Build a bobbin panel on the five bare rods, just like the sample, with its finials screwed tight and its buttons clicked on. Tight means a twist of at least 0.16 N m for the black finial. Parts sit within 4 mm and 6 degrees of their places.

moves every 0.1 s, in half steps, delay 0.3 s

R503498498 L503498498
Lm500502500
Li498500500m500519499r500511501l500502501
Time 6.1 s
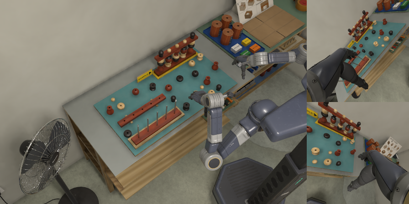C555 R629838551500600500467500594096t515488623i521606624m504606625r487607622l472604602e711803550 L564824476500600500533500406096t515512623i521394624m504394625r487393622l472396602e572834406

Li496500500m500544485r500542494l502524507
Li495500500m502555462r502563467l506554496
Lm502540457r503550448l507560468
Li498500500m502517470l505538455
Ll501511465
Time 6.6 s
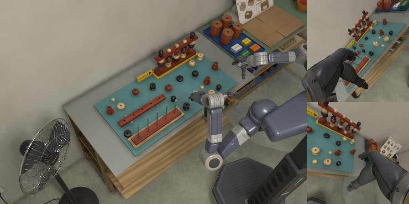C555 R629838551500600500467500594096t515488623i521606624m504606625r487607622l472604602e711803550 L564824476500600500533499406086t515512623i518395624m504429617r487424620l473412608e572834406

Lm500501494l500500486
Lm500500495r500499495l500499494
Rm500498500
Ri498500500m500481499r500489501l500498501
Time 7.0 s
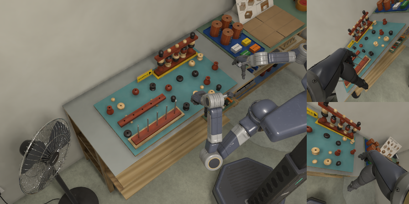C555 R629838551500600500467500594096t515488623i521606624m504606625r487607622l472604602e711803550 L564824476500600500533499406072t515512623i515395624m506457579r490461571l478462564e572834406

Ri496500500m500456485r500458494l502476507
Ri495500500m502445462r502437467l506446496
Rm502460457r503450448l507440468
Ri498500500m502483470l505462455
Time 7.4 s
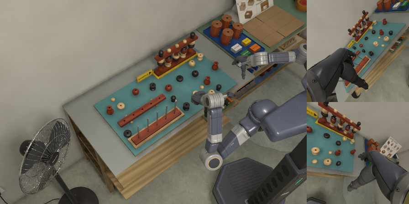C555 R629838551500600500467500594096t515488623i520606624m504593625r487599622l472602603e711803550 L564824476500600500533499405072t515512623i515394624m506457574r490460566l478461560e572834406

Rl501489465
Rm500499494l500500486
Rm500500495r500501495l500501494
R502494499 L502494499
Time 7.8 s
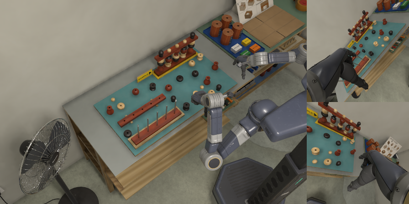C555 R629838551500600500467500594071t515488623i516605624m506544580r490539572l479537570e711803550 L564824476500600500533499405072t515512623i515394624m506457574r490460566l479461560e572834406

R502480499e500482500 L502480499e498482501
R503464498e500466500 L503464498e498466501
R503452498e500458500 L503452498e495456503
R503454498e500460500 L504454500e495456503
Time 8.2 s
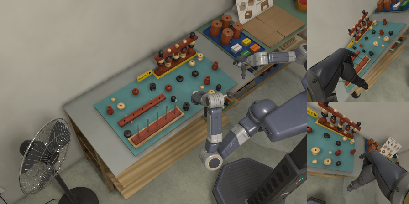C555 R629837551500600500467500594072t515488623i515605624m506543574r490540567l478539560e711801550 L564823476500600499533499406072t515512623i515394624m506457574r490460566l479461560e571832406

R502458499e500460500 L504456500e498460504
R503460501e500462500 L503458498e500460500
R504462500e500462500 L503462498e502460496
R503470498e500466500 L503470498e508470497
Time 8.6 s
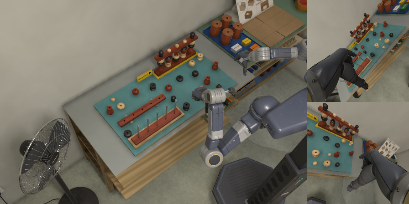C555 R629826551500600500467500594072t515488623i515606624m506543574r490540566l478539560e711791550 L564812476500600500533499405072t515512623i515394624m506457574r490460566l479461560e570822406

R503484498e500482500 L503484498
R503496498e500494500
hold
hold
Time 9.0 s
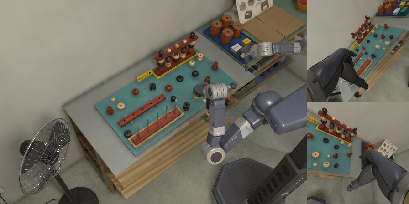C555 R629820551500600500467500594072t515488623i515606624m506543574r490540566l478539560e711785550 L564805476500600500533499406072t515512623i515394624m506457574r490460566l479461560e572816406

hold
hold
L503500498
L502504496499500498500
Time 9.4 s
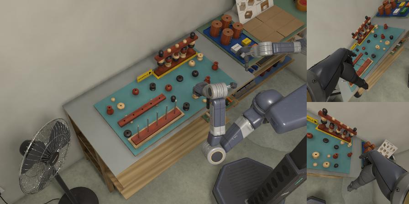C555 R629820551500600500467500594072t515488623i515606624m506543574r490540566l478539560e711785550 L564806476500600500533499405072t515512623i515394624m506457574r490460566l479461560e572816406

L503510493497498495500
L502516489497496492500
L501524487496496490500e516510485
L504532483494496487500e520510480
L504536481495494484500e524514482
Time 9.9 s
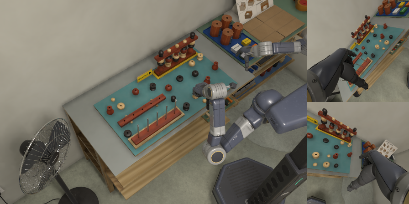C555 R629820551500600500467500594072t515488623i515606624m506543574r490540566l478539560e711785550 L564808475504600498534497406072t515512623i515394624m506457574r490460566l479461560e573818405

L505542478494494483500e529518482
L508548476493494478500e534520478
L514552474494492475500e538522478
L519556474494492475500e542524480
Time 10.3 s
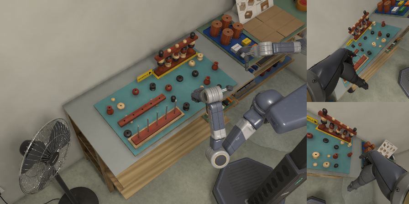C555 R629820551500600500467500594072t515488623i515606624m506543574r490540566l478539560e711785550 L565815471514599495537490407072t515512623i515394624m506457574r490460566l479461560e579821401

L523560473494492473500e546526480
L529564474495492470500e550526482
L535566477496494467500e555528486
L542566480497494466500e557528489
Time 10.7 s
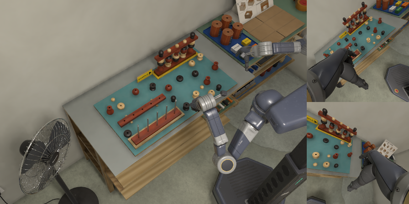C555 R629820551500600500467500594072t515488623i515606624m506543574r490540566l478539560e711785550 L569830465536593491539476411072t515512623i515394624m506457574r490460566l479461560e589827396

L550566485501492464500e561530492
L556564491502492463500e564532497
L563560498505494463500e564530504
L566556507507496462500e566530510
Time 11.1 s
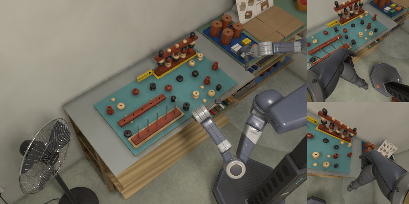C555 R629820551500600500467500594072t515488623i515606624m506543574r490540566l478539560e711785550 L577843461557582492536466413072t515512623i515394624m506457574r490460566l479461560e602834393

L570550517510496463500e564530518
L573542525513498465500e564530526
L572534535516498466500
L571526545519500467500
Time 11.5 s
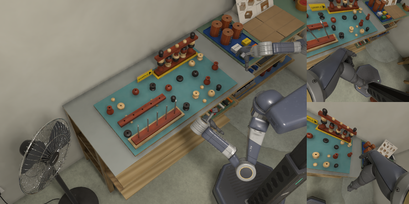C555 R629820551500600500467500594072t515488623i515606624m506543574r490540566l478539560e711784550 L592855462579561498529460413072t515512623i515394624m506457574r490460566l479461560e618841396

L569518553521502470500e550530544
L565508561522502472500e546530554
L558498568524502475500e539528558
L551490572525504479500e532526561
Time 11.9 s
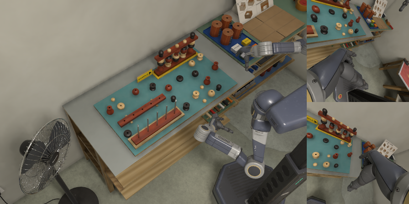C555 R629820551500600500467500594072t515488623i515606624m506543574r490540566l478539560e711785550 L608862472592538505519466408072t515512623i515394624m506457574r490460566l478461560e630847404

L542482573525504484500e522524564
L533476574527506487500e513520565
L526472574527506490500e503518564
L518468569525508494500e495516563
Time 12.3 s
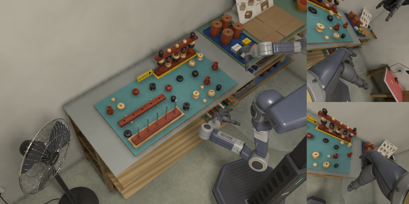C555 R629820551500600500467500594072t515488623i515606624m506543574r490540566l478539560e711785550 L621860487598519508512481402072t515512623i515394624m506457574r490460566l479461560e638853417

L510464565523508499500e485514562
L505464561523508502500e478510559
L500466555519508504500
L494468549517508508500
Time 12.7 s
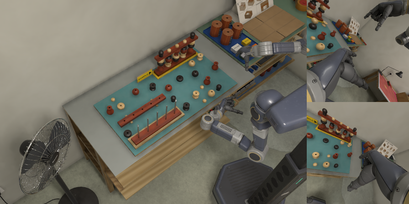C555 R629820551500600500467500594072t515488623i515606624m506543574r490540566l478539560e711785550 L625853506599511505504503400072t515512623i515394624m506457574r490460566l479461560e637856431

L490470544516508511500e459502543
L488474536513508513500e453500535
L481480529510508515500e449498528
L481486522505508516500e447496522
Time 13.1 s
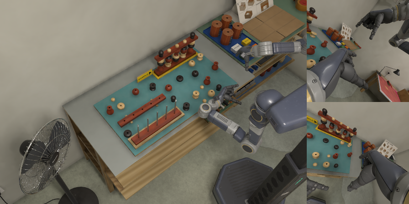C555 R629820551500600500467500594072t515488623i515606624m506543574r490540566l478539560e711784550 L624846517599516500497517402072t515512623i515394624m506457574r490460566l479461560e629858442

L477492517504506517500e448494515
L477496512501506516500e447492510
L475500506499506517500e448490505
L473506503496504517500e450488499
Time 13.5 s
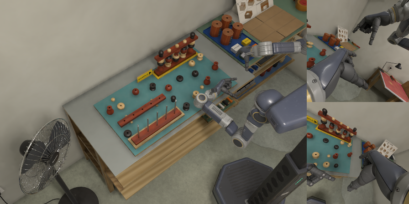C555 R629820551500600500467500594072t515488623i515606624m506543574r490540566l478539560e711785550 L619843523596528495489521403072t515512623i515394624m506457574r490460566l479461560e617857447

L473510498495504515500e452488495
L473512496495504515500e455486493
L474514493494502516500e459486491
L475516490493502514500e463486486
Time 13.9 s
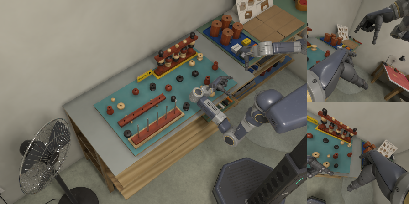C555 R629820551500600500467500594072t515488623i515606624m506543574r490540566l478539560e711785550 L613845524592538491483518403072t515512623i515394624m506457574r490460566l479461560e606854447

L477516486493502512500e465486487
L480514487492502510500e470488486
L481514486491500508500e473488487
L484514486493500507500e478488488
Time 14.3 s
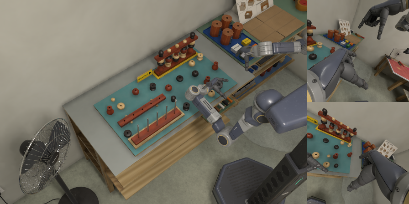C555 R629820551500600500467500594072t515488623i515606624m506543574r490540566l478539560e711784550 L606849521586548486479510403072t515512623i515394624m506457574r490460566l479461560e598851444

L485512488495500508500e480490491
L489508490494500506500e483492492
L492506491496500505500e487492494
L497504492e492494498
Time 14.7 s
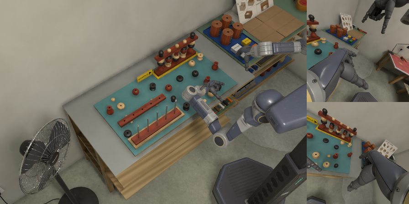C555 R629820551500600500467500594072t515488623i515606624m506543574r490540566l478539560e711784550 L601853519584552483479503402072t515512623i515394624m506457574r490460566l479461560e594849441

L501502494498502501500
hold
L503498501
hold
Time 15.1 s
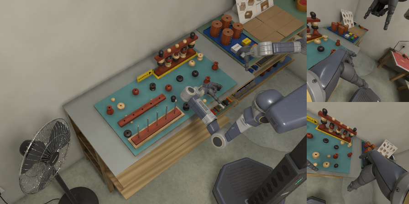C555 R629820551500600500467500594072t515488623i515606624m506543574r490540566l478539560e711784550 L600854517582554482478500402072t515512623i515394624m506457574r490460566l479461560e592848440

hold
hold
hold
L505496497
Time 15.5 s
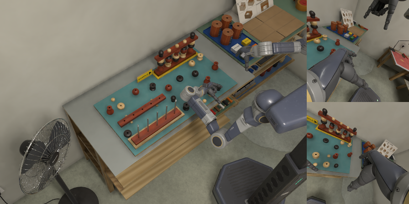C555 R629820551500600500467500594072t515488623i515606624m506543574r490540566l478539560e711784550 L600854518582553481478500403072t515512623i515394624m506457574r490460566l479461560e592848440

hold
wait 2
L503478498
L503458498
L503452498
